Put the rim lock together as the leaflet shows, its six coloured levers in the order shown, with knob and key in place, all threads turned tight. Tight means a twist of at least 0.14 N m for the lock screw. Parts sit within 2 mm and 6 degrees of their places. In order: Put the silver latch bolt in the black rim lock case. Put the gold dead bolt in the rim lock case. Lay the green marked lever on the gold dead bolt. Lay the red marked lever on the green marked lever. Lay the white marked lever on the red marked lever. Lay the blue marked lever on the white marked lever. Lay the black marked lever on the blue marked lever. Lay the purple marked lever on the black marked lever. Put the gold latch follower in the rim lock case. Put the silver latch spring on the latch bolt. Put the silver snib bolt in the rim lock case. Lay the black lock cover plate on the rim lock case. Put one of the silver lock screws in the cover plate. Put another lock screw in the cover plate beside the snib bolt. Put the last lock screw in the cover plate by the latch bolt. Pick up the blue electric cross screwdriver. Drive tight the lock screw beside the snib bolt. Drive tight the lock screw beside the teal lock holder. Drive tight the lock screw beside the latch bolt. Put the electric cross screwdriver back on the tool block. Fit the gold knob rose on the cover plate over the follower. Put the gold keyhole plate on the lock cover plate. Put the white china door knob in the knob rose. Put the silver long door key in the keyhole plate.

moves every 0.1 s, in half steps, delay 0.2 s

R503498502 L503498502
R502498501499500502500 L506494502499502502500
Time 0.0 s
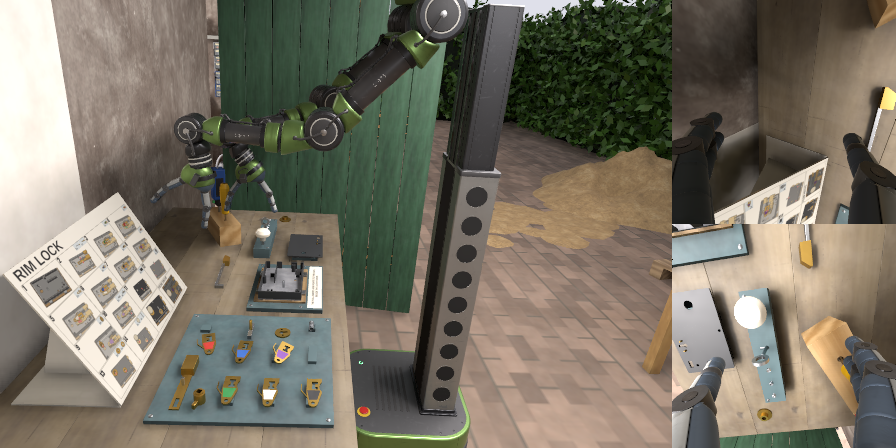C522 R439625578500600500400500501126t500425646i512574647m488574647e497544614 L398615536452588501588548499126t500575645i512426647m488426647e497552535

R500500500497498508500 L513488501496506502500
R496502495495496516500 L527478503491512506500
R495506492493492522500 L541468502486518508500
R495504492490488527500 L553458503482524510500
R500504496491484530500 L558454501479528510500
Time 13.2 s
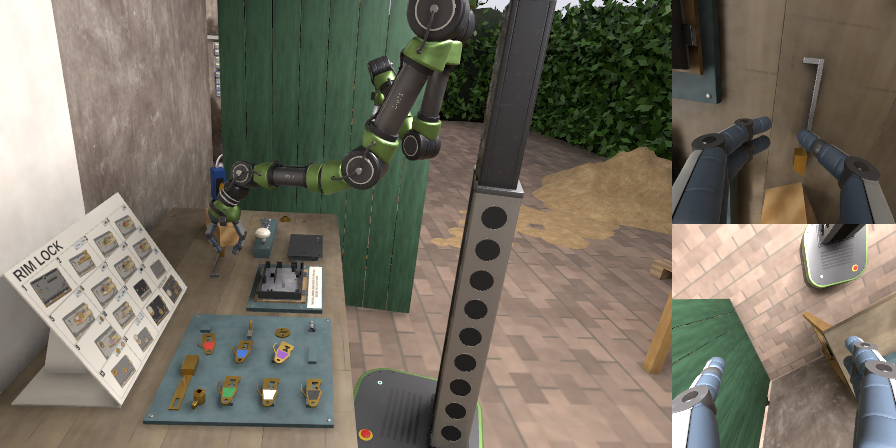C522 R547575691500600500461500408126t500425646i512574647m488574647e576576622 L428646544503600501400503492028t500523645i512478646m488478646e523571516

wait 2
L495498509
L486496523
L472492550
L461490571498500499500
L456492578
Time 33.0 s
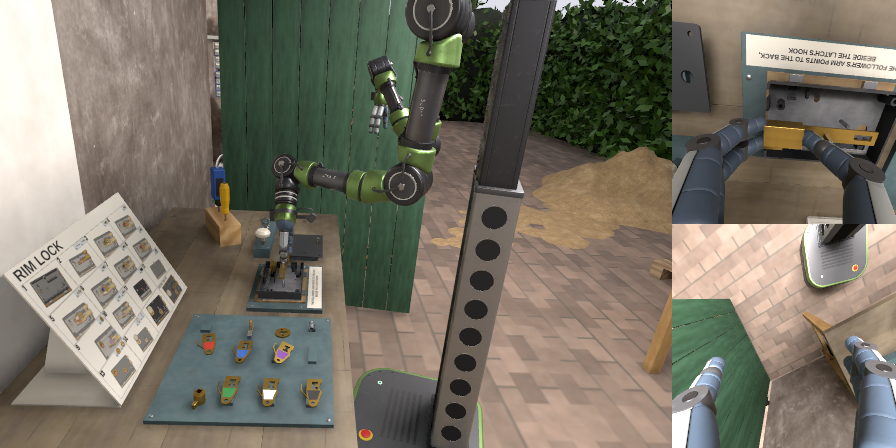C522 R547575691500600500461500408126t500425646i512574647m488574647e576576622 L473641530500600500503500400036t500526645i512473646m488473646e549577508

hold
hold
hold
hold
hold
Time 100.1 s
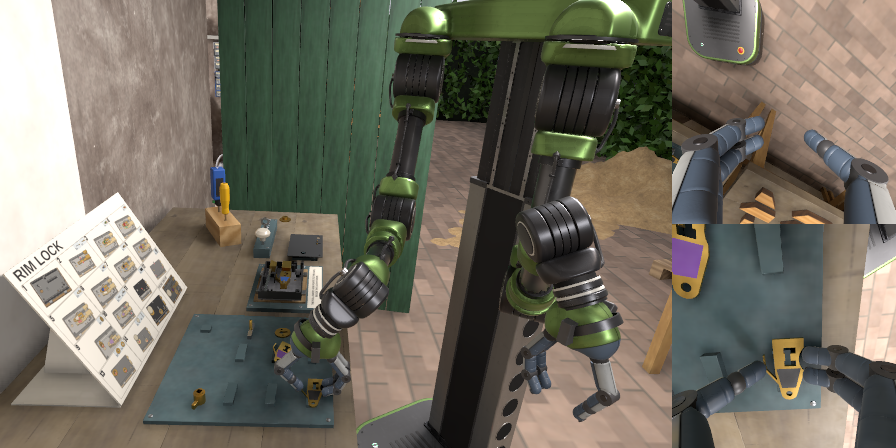C522 R498655413498600500600502503032t500475630i512524631m488525631e540596497 L586611368500600500553500415043t500531645i512471646m488470646e604612442

Rt500501500i500499500m500499499
Rt500504499i500499499m500497499
Rt500506499i500499499m500496499
Rt500505498
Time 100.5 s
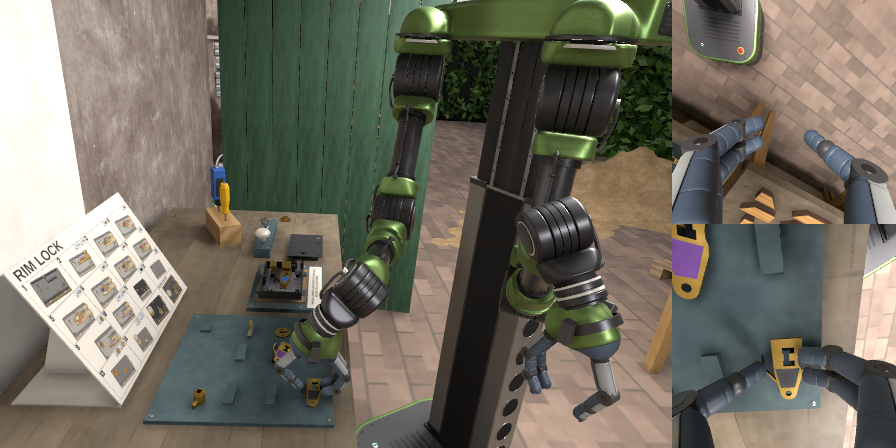C522 R498655413497600500600503503030t500476629i512522631m488524631e540597497 L586611368500600500553500415043t500531645i512471646m488470646e604612442

hold
Ri500498499
hold
hold
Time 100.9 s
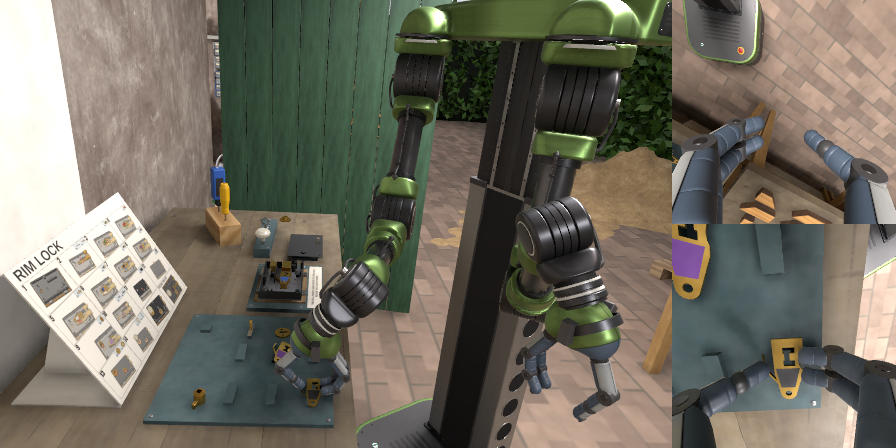C522 R498655413497600500600503503028t500478629i512522630m488524631e540597497 L586611368500600500553500415043t500531645i512471646m488470646e604612442

R502498504
R502494504
R501486502
R501480502
R499474507
R496474518
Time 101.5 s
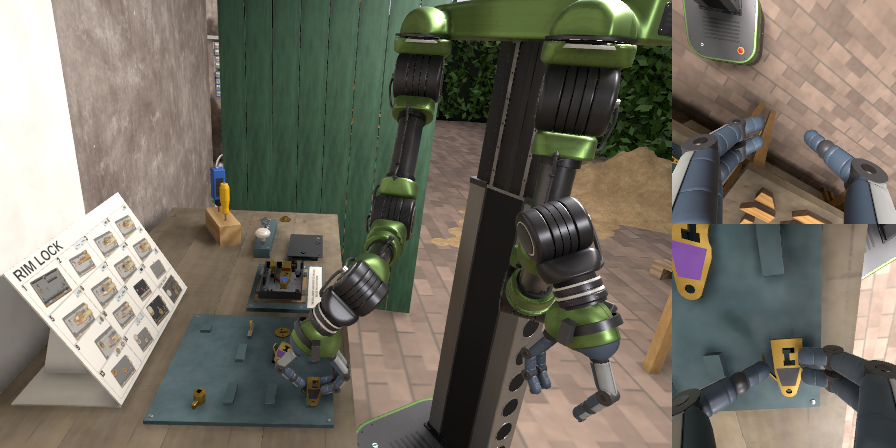C522 R498654413498600500600502503028t500478629i512522630m488523631e540597497 L586611368500600500553500415043t500531645i512471646m488470646e604612442

R491478543t500505499i500497499m500496499
R485482569
R476486596499500503500t500505498m500495498
R472490614
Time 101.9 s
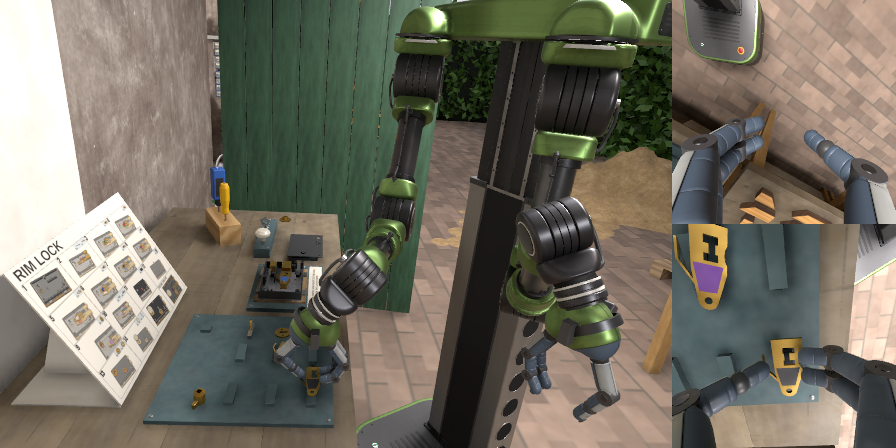C522 R497650419498600500600502503027t500478629i512522630m488523631e541600502 L586611368500600500553500415043t500531645i512471646m488470646e604612442

R471492624
R470492627
R470492627
R472492626
